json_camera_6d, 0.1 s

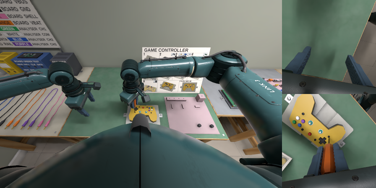R -36 52 485, 1 63 78, -58 63 -51, 19. L -258 64 471, 0 62 79, -1 79 -62, 74. Base. Head 0 52. Camera 536, 0 -62 -78
{"right": {"position": [-0.036, 0.052, 0.485], "rotation": [0.812, 0.451, -0.371, -0.584, 0.633, -0.508], "gripper": 0.019}, "left": {"position": [-0.258, 0.064, 0.471], "rotation": [1.000, 0.009, -0.007, -0.012, 0.786, -0.619], "gripper": 0.074}, "base": [0.000, 0.000, 0.000], "head": [-0.006, 0.900]}

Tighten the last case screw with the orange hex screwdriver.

{"right": {"position": [-0.036, 0.052, 0.485], "rotation": [0.822, 0.442, -0.359, -0.569, 0.640, -0.516], "gripper": 0.000}, "left": {"position": [-0.258, 0.063, 0.470], "rotation": [1.000, 0.009, -0.007, -0.012, 0.786, -0.619], "gripper": 0.074}, "base": [0.000, 0.000, 0.000], "head": [-0.006, 0.900]}
